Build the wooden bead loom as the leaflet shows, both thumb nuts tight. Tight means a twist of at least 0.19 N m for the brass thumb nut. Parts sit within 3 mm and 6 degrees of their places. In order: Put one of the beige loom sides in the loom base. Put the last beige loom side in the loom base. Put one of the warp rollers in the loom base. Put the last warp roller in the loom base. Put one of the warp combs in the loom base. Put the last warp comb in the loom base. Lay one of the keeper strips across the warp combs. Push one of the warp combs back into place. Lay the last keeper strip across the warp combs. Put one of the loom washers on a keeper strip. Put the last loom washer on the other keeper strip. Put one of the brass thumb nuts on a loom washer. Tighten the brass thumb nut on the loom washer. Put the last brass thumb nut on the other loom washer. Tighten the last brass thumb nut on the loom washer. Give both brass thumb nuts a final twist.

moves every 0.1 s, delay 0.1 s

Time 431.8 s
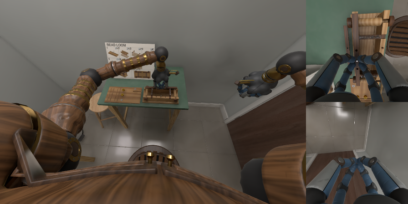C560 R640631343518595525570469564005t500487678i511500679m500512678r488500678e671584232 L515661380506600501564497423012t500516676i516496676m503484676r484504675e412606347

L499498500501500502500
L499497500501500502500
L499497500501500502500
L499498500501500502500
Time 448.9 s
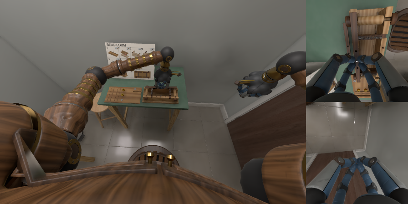C560 R641631343518595525570469564005t500487678i511500679m500512678r488500678e671584232 L515661381495600503563505422012t500515676i516495676m503483676r484504675e419605349

L499502499
L499502499
hold
L498501499
L499500499
hold
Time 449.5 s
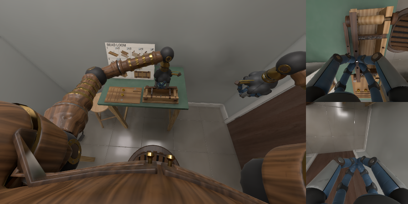C560 R640631343518595525570469564005t500487678i511500679m500512678r488500678e671584233 L515661381495600503563505422012t500515676i516495676m503483676r484504675e419605349

L499499498
hold
L499499499
L499500500
L499501500
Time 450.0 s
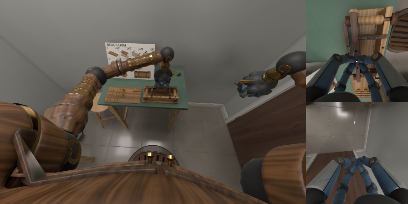C560 R641631343518595525570469564005t500487678i511500679m500512678r488500678e671584232 L515661381495600503563505422012t500515676i516495676m503483676r484504675e419605349

L499502499
hold
L499502500
L500501500
L500500499
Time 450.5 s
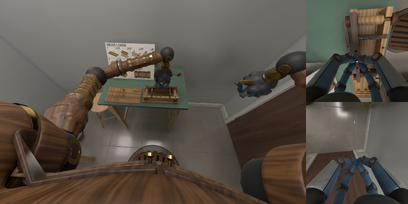C560 R641631343518595525570469564005t500487678i511500679m500512678r488500678e671584233 L515661381495600503563505422012t500515676i516495676m503483676r484504675e419605349

L499500498
L499499498
hold
L500498499
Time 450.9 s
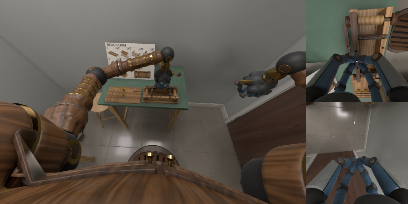C560 R641631343518595525570469564005t500487678i511500679m500512678r488500678e671584232 L515661380495600503563505422012t500515676i516495676m503483676r484504675e419605349

L499497498
L499498498
L499500499
L499502499
